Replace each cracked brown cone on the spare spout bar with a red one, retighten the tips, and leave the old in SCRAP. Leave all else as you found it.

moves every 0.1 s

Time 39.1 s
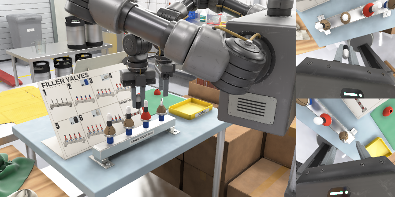C522 R515615544501600500483500599062e557518582 L491607495500600500597501525017e464516446

R494534493e485523494
R499534498e490522498
R500530500
R500524500
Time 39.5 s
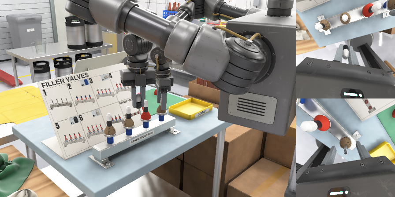C522 R514629543500600500483500599062e552527580 L492607495499600500597501525017e464516446

R500517500
R500511500
R500506500
hold
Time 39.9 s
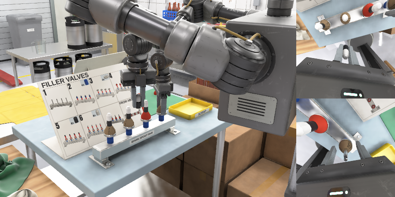C522 R514633543500600500483500599062e551532581 L492607495500600500597501525017e464516446

hold
R500500500
hold
R500500500500500500463
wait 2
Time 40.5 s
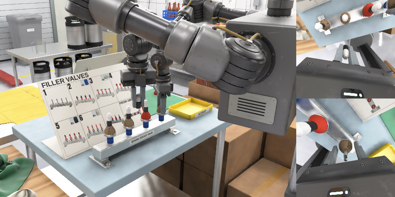C522 R514633543500600500483500599044e551532581 L492607495500600500597501525017e464516446

hold
hold
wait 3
R501493500
R501485500
